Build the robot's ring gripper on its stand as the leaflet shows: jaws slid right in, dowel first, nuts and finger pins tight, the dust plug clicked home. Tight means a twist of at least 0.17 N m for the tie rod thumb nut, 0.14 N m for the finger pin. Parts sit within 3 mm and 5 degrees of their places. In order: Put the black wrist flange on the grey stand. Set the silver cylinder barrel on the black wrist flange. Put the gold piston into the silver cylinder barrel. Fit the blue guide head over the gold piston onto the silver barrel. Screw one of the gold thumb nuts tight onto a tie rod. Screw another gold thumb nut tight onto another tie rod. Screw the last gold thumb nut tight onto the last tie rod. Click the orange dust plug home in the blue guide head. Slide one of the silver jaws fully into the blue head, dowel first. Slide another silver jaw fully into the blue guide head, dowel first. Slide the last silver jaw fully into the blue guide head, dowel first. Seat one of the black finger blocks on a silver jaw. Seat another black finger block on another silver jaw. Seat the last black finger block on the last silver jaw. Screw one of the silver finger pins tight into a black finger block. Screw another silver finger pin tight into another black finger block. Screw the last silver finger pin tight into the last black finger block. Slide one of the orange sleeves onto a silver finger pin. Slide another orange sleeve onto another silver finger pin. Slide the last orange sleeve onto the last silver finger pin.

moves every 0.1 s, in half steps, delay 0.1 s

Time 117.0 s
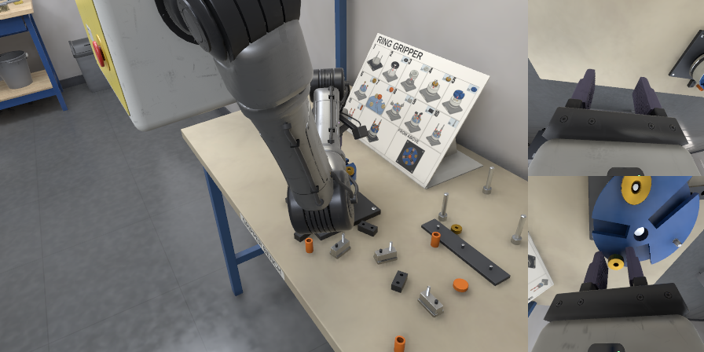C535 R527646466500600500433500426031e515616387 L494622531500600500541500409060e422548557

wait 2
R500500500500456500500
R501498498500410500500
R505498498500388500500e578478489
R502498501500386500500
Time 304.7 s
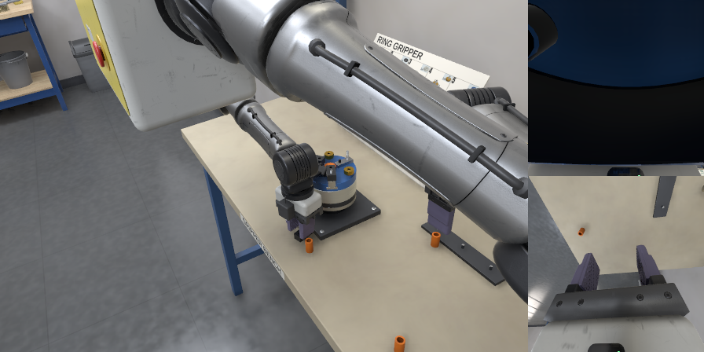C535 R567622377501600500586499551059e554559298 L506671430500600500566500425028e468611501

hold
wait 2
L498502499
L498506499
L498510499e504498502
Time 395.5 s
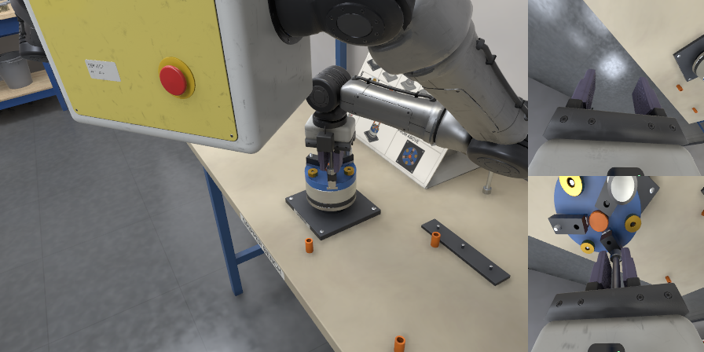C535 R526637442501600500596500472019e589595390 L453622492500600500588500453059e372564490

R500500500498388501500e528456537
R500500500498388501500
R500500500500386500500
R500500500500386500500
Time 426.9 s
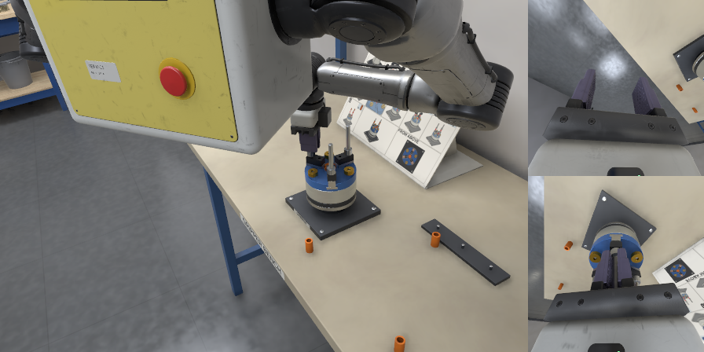C535 R516636461500600500548500588009e582589413 L453622492500600500588500453059e372564490

R499502498500610500500
R499502498500610500500
R499502498500612500500e467538470
R499502498500610500500
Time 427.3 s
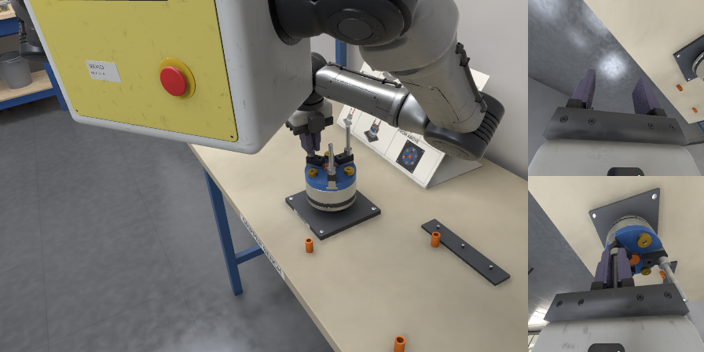C535 R516636461500600500596500527009e576598406 L453622492500600500588500453059e372564490

R499502498500610500500
R499502498500610500500
R499502498500612500500
R500502500501610502500
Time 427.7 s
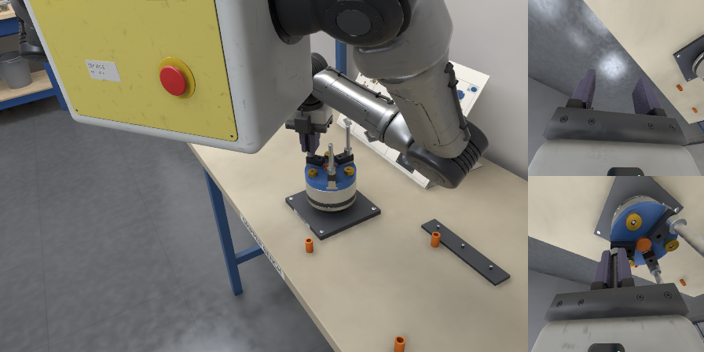C535 R516636461501600501587500450009e568606400 L453622492500600500588500453059e372564490

R500502500501610502500e444534470
R500502500500610500500
R499502498500604500510
R499502498500566500500
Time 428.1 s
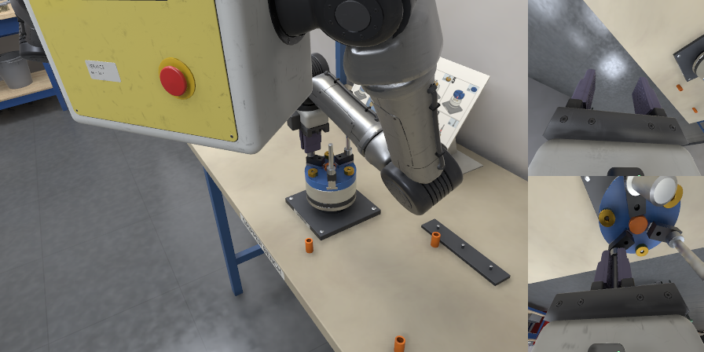C535 R516636461500600500525500403009e556613394 L453622492500600500588500453059e372564490

R499502498500528500500
hold
hold
hold
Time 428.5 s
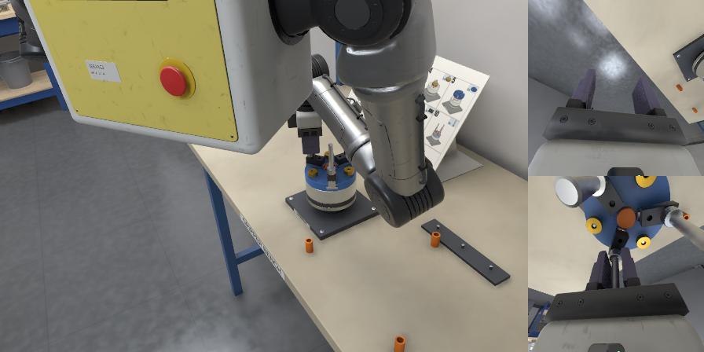C535 R516636461500600500494500400019e549616391 L453622492500600500588500453059e372564490

hold
hold
R498500501500452500500
R499500503500406500500e565472525
R504498503500386500500
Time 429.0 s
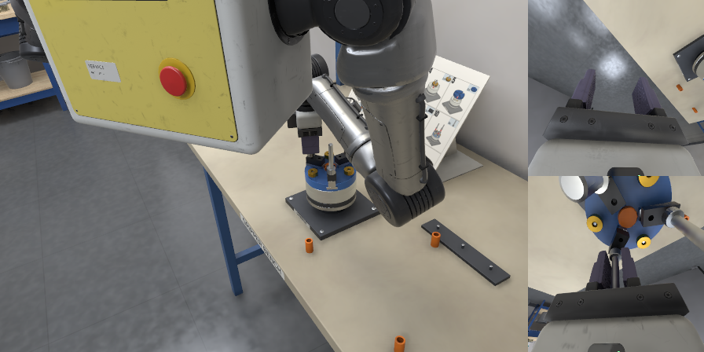C535 R516636461500600500506500400019e551615392 L452622492500600500588500453059e372564490

R503498501500386500500
R499500498498386501500
R499500498498388501500
R503500501500388500500e556458534
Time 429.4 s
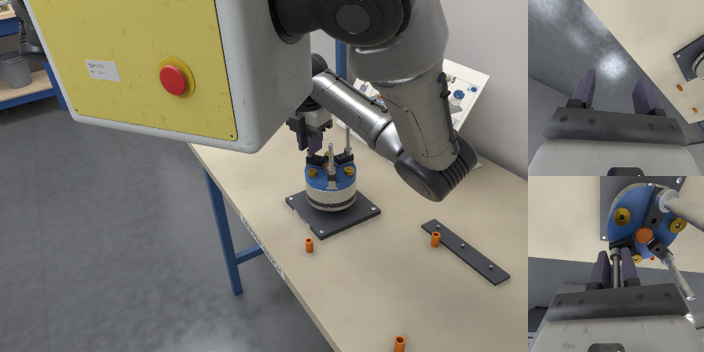C535 R516636461500600500577500436019e565608398 L453622492500600500588500453059e372564490

R500500500501386502500
R500500500498386501500
R500498500498386501500
R501500502500388500500
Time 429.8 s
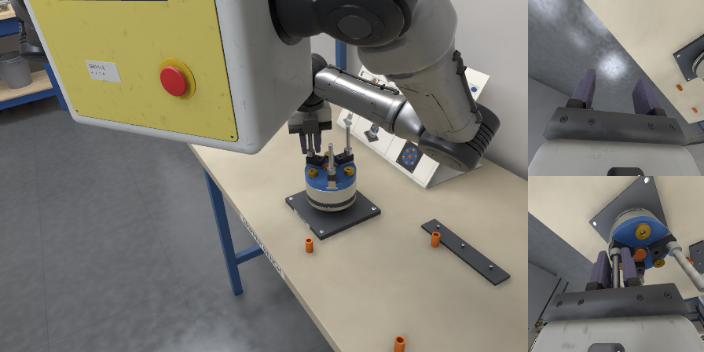C535 R516636461500600500599500513019e575599405 L453622492500600500588500453059e372564490

R500500500500388500500
R500500500500386500500
R500498500498386501500
R500498500498386501500
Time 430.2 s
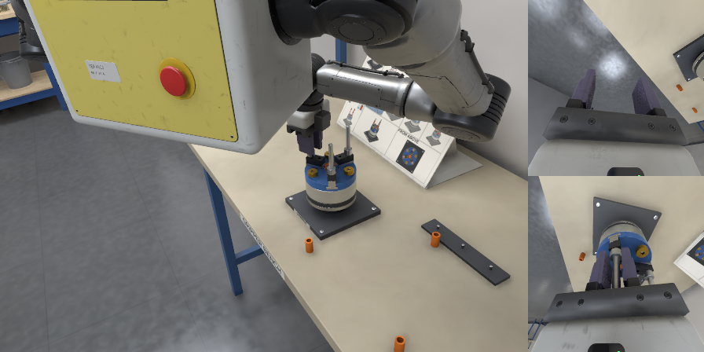C535 R516636461500600500559500581019e582590412 L453622492500600500588500453059e372564490

R500500500500386500500
R500500500500386500500
R500500500500386500500
R500498500500386500500e510452533
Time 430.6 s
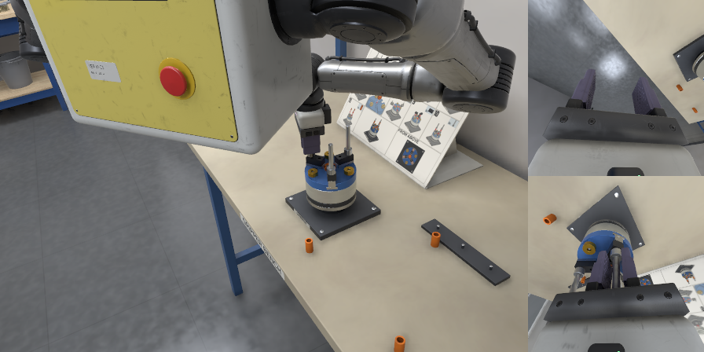C535 R516636461500600500481500598019e585581418 L453622492500600500588500453059e372564490

R500500500500388500500
R501500502500388500500
R500500500498386501500
R500498500500386500500
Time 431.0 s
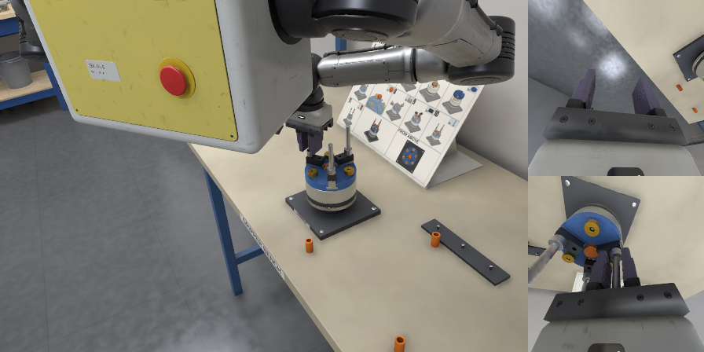C535 R516636461500600500416500554019e587572425 L453622492500600500588500453059e372564490

R500498500500386500500
R500500500500386500500
R498500501500386500500
R500500500500388500500
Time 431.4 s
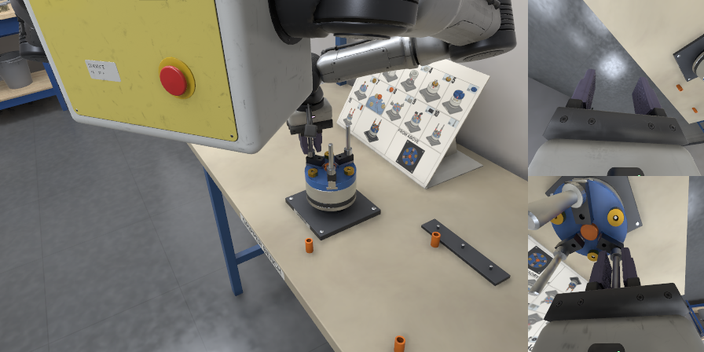C535 R516636461500600500403501475019e587563431 L453622492500600500588500453059e372564490

R500498500500394500481
R500498500500432500500
hold
hold
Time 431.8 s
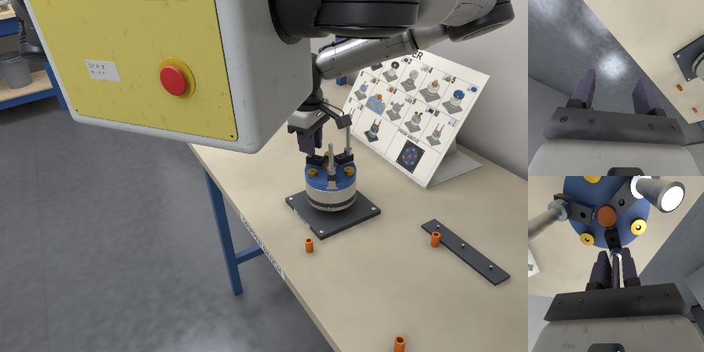C535 R516636461500600501442501419017e586556435 L453622492500600500588500453059e372564490

hold
hold
hold
R500500500500544500500
R500502500500586500500
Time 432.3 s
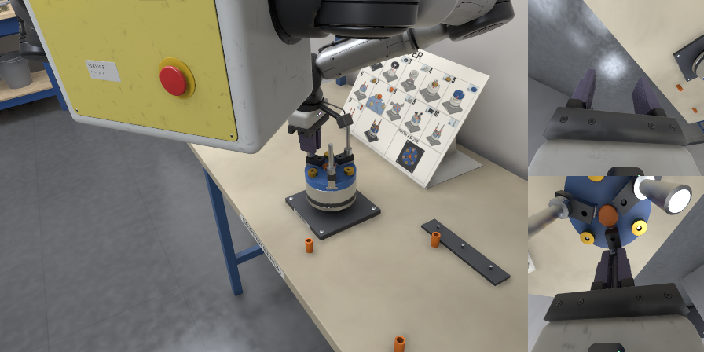C535 R516636461500600501443501418009e586556435 L453622492500600500588500453059e372564490

R500502500500608500500
R500502500500610500500
R500502500498610501500
R500502500500612500500
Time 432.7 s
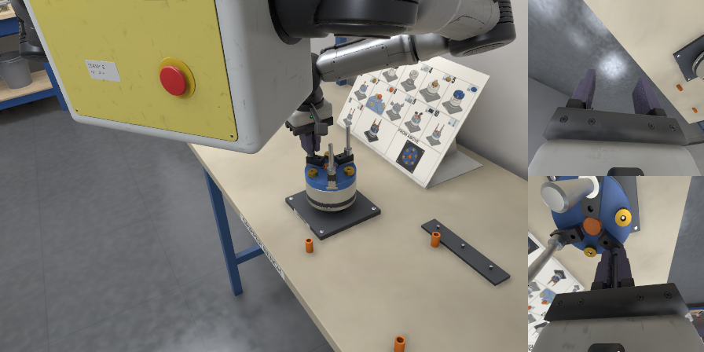C535 R516636461500600501404501473009e587563431 L453622492500600500588500453059e372564490

R499502498500612500500
R499502498500610500500
R500502500500610500500
R500502500500610500500
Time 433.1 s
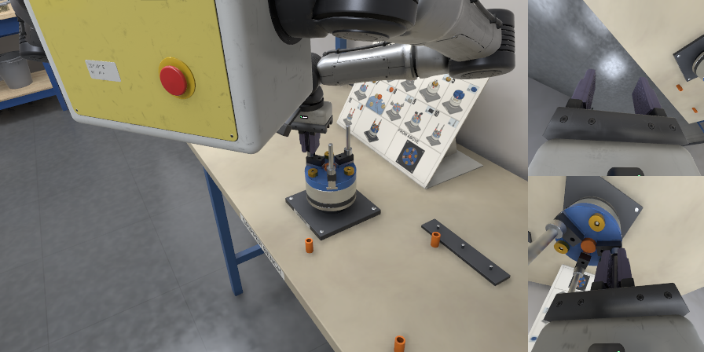C535 R516636461500600500414500550009e587572425 L453622492500600500588500453059e372564490

R500502500500610500500
R499502498500610500500
R499502498500612500500
R500502500500612500500e486538473
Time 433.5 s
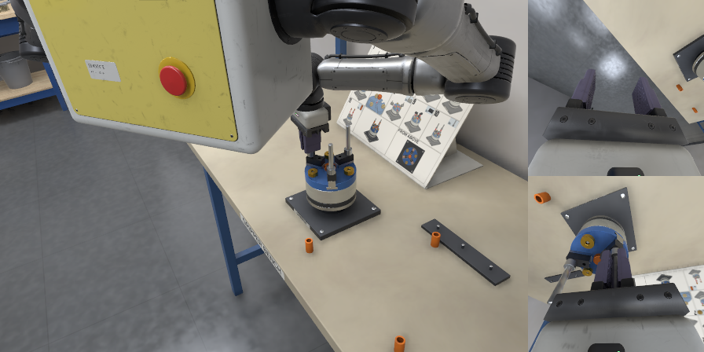C535 R516636461501600500475500597009e585581419 L453622492500600500588500453059e372564490

R500502500500610500500
R500502500500610500500
R500502500500610500500
R500502500501610502500
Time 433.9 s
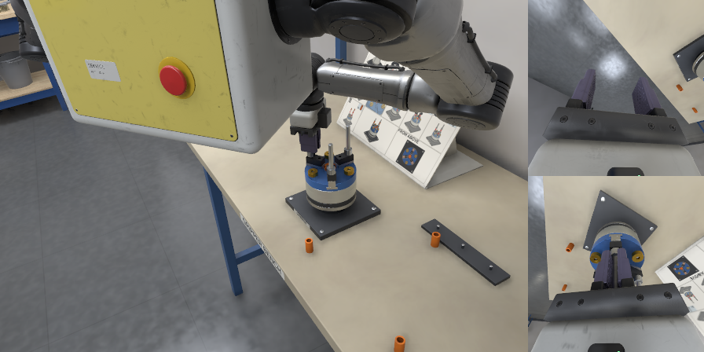C535 R516636461500600500552500585009e582589413 L453622492500600500588500453059e372564490

R500502500500610500500
R500502500500610500500
R500502500500610500500
R500502500500610500500
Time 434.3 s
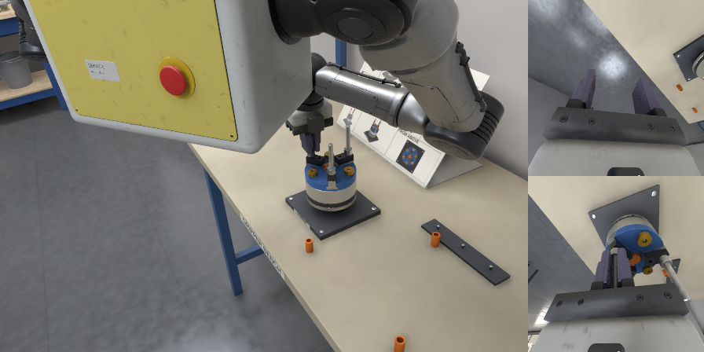C535 R516636461500600500597500523009e576598406 L453622492500600500588500453059e372564490

R500502500500612500500e461538468
R500502500502610499500
R500502500502610499500
R500502500502610499500
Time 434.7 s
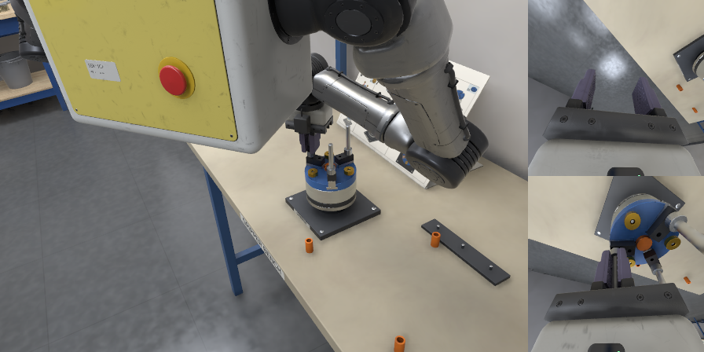C535 R516636461500600500584500446009e568606400 L453622492500600500588500453059e372564490

R500502500500612500500
R500502500500604500510e443530473
R500502500500566500500
R500502500500526500500
